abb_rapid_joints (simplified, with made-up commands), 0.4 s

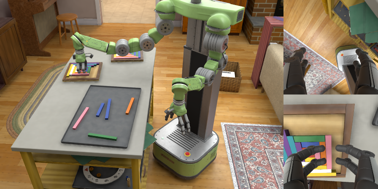R joints 43 45 22 44 124 143 35, 513 -595 850, 0 0 -100, 68 73 0, 23, tips 18 -20 130, 18 19 131, -18 19 131, -18 -19 130. L joints 8 -24 91 47 61 -149 131, 473 255 833, 0 1 -100, -19 -98 -1, 126, tips 18 74 147, 18 -74 147, -18 -74 147, -18 74 147. Torso joints 599. Base. Camera 1422 966 1848, -57 -59 -57, -71 70 -2
T_ROB_R: MoveAbsJ [42.7,44.6,21.6,44.3,124.3,142.7,34.6], v10, fine, tool0;
T_ROB_R: g_MoveTo 23.1;
T_ROB_R: Set_thumb [18.4,-20.0,130.3];
T_ROB_R: Set_index [18.4,19.1,130.5];
T_ROB_R: Set_middle [-18.4,19.5,130.5];
T_ROB_R: Set_ring [-18.4,-19.1,130.4];
T_ROB_L: MoveAbsJ [8.4,-24.2,90.7,46.9,60.7,-149.0,131.4], v10, fine, tool0;
T_ROB_L: g_MoveTo 126.1;
T_ROB_L: Set_thumb [18.4,74.0,146.6];
T_ROB_L: Set_index [18.4,-74.1,146.5];
T_ROB_L: Set_middle [-18.4,-74.1,146.5];
T_ROB_L: Set_ring [-18.4,74.1,146.5];
Set_torso [598.9];
Set_base [0.0,0.0,0.0];

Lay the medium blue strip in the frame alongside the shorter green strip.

T_ROB_R: MoveAbsJ [34.8,35.7,38.1,42.1,114.2,155.1,17.6], v300, fine, tool0;
T_ROB_R: g_MoveTo 24.6;
T_ROB_R: Set_thumb [18.4,-20.5,130.3];
T_ROB_R: Set_index [18.4,20.1,130.5];
T_ROB_R: Set_middle [-18.4,20.5,130.5];
T_ROB_R: Set_ring [-18.4,-19.9,130.3];
Set_base [0.0,-0.1,0.0];
